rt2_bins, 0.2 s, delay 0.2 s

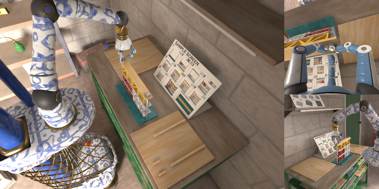R 497 169 249, 0 -1 -100, 70 72 0, 27, tips 0 -21 133, 20 11 133, -18 11 133. Base. Camera 202 -577 992, 28 51 -81, 88 -48 0

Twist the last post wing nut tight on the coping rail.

0 127 127 128 128 128 124 234 128 128 128 128 128 128 128 128 128 128 128 128
